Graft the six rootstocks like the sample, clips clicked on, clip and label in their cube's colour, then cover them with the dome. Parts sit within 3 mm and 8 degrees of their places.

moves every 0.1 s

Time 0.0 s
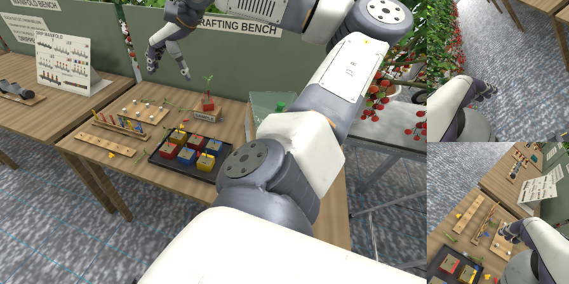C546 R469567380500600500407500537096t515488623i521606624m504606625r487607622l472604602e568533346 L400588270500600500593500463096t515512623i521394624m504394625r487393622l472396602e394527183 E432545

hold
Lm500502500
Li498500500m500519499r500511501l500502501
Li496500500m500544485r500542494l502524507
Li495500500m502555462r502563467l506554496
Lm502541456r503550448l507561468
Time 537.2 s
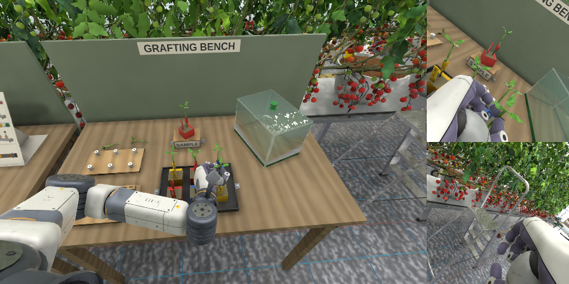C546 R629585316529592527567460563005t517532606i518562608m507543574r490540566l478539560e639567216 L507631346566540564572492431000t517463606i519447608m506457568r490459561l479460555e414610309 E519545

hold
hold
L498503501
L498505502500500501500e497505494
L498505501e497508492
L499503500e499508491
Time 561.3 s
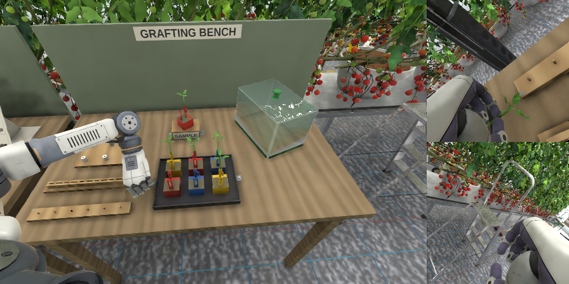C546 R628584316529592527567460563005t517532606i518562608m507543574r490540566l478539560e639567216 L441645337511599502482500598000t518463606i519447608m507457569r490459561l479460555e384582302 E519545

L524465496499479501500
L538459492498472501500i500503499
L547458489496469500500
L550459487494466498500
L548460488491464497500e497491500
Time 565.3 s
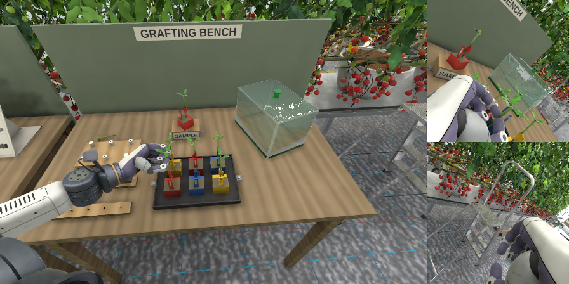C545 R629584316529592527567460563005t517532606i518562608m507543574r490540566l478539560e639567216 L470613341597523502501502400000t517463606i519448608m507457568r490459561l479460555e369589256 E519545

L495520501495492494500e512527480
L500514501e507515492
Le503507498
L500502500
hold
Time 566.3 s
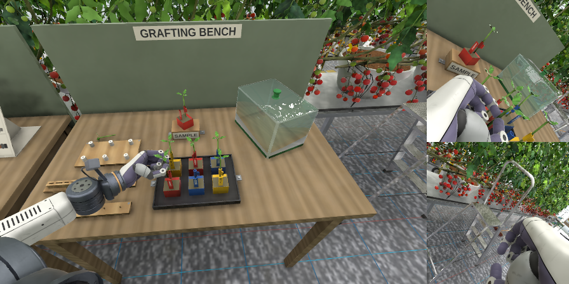C546 R629584316529592527567460563005t517532606i518562608m507543574r490540566l478539560e639567216 L468620342598519508508498400000t517463606i519448608m507457568r490459561l479460555e372596251 E519545

L500502500
L500502500e504506496
L500503500e504507496
L500503500
L500504500
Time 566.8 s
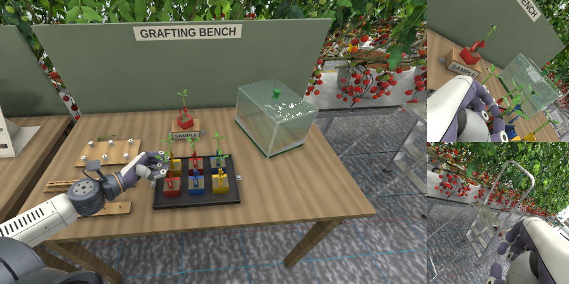C546 R628584316529592527567460563005t517532606i518562608m507543574r490540566l478539560e639567216 L468621342598519508508498400000t517463606i519448608m507457568r490459561l479460555e373598250 E519545

L500504500
L500505500
L500506500
L500506500
L500506500
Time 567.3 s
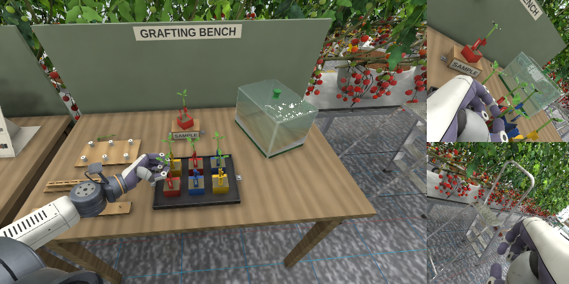C546 R629584316529592527567460563005t517532606i518562608m507543574r490540566l478539560e639567216 L468624342598519508508498400000t517463606i519448608m507457568r490459561l479460555e375600249 E519545

hold
hold
hold
Lt500499500i500502499
Li500501500
Lt500501500i500499500
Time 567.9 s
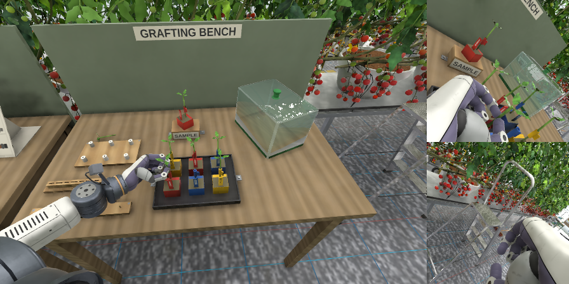C546 R629584316529592527567460563005t517532606i518562608m507543574r490540566l478539560e639567216 L468624342598519508508498400000t517464607i519448608m507457568r490459561l479460555e375601249 E519545

Lt500503500i500497500
Lt500506501i499495500
Lt500507501i499491500m500500502r500500502l500500502
Lt500502500i499493500r500501503
Lt500499499m499499503
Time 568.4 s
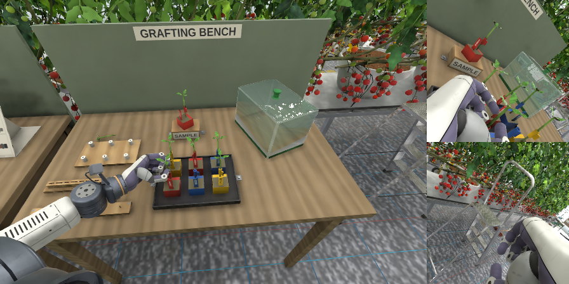C546 R629584316529592527567460563005t517532606i518562608m507543574r490540566l478539560e639567216 L468624342598519508508498400007t517470607i518440608m507457569r490459562l478460556e375601249 E519545

L498499500m499500504r500501503l500500502
L488496499m500500502r500500502
L475492498m500500502r500500502
L458488496l500501501
L448484496e501494467
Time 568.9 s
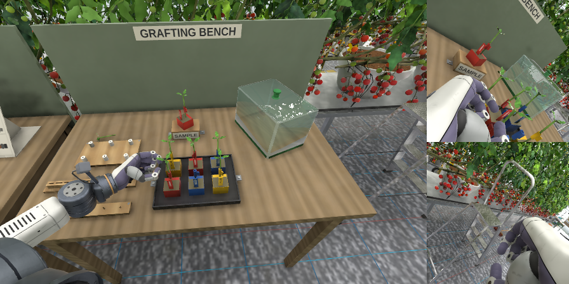C546 R628584316529592527567460563005t517532606i518562608m507543574r490540566l478539560e639567216 L462622341598519508508498400006t517468606i518438608m506457573r490460566l478460559e374599243 E519545

L447481500501501501500m500500501e504499472
L455479505501501502500l501500500e502498485
L470478512502501503500
L482476519502501504500
L493474524502502505500
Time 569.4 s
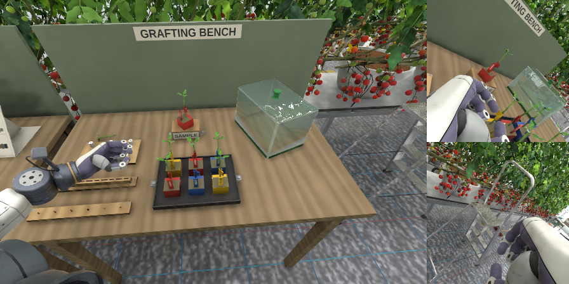C546 R629584316529592527567460563005t517532606i518562608m507543574r490540566l478539560e639567216 L440612345597523507507500400006t517468606i518438608m506457574r490460566l479461559e373596238 E519545

L499474527502502505500
L504474528503502505500
L506476528503501505500
L507478526503501505500
L507482522502501504500e493479526
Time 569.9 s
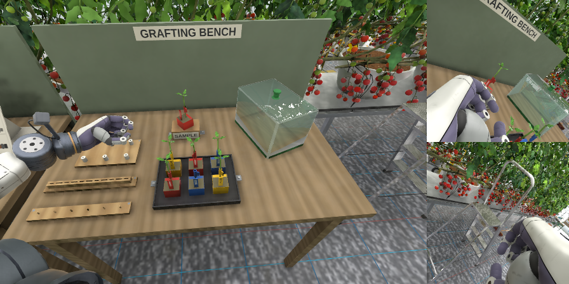C546 R629584316529592527567460563005t517532606i518562608m507543574r490540566l478539560e639567216 L441600357595531505504505400006t517468606i518438608m506457574r490460566l479461559e368586254 E519545

L505487515502501503500e496484520
L503492509
L501496505501500501500
hold
hold
